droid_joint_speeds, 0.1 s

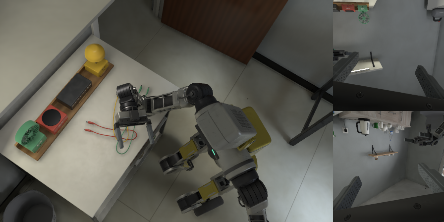R joints 37 21 9 123 -79 86 -33, 382 -113 366, 18 98 -7, -95 16 -26, 110. L joints -15 27 62 141 110 -75 137, 310 301 293, 77 -64 -7, 63 73 27, 110. Torso joints 330. Base. Camera 566 221 1516, -27 -32 -91, -90 42 12

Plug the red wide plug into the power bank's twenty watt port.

[0.00, 0.00, -0.01, -0.01, 0.00, 0.00, -0.01, 0.00, 0.00, 0.01, -0.02, -0.01, -0.01, 0.01, 0.00, 0.00, 0.000, 0.216, 0.000, 0.00]
